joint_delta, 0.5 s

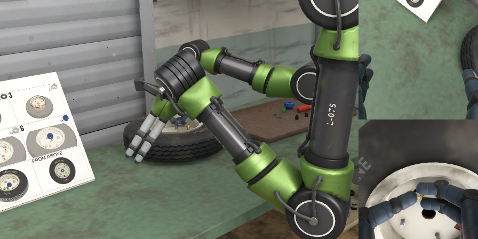R joints -19 43 63 0 -64 169, 754 -2 61, 9 -10 -99, -88 -47 -3, 1, tips 0 -10 129, 12 6 131, -12 10 131. L joints 24 -2 140 48 -93 105, 499 297 151, 58 10 -81, 43 -88 20, 126, tips 0 75 146, 12 -74 146, -12 -74 146. Torso joints 587. Base. Camera -339 933 505, 72 -63 -29, -66 -75 -4

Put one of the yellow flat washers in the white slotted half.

R500497495500509500499t500501500i500501500m500498499 Lt500499500i500500500m500500500 B500500500
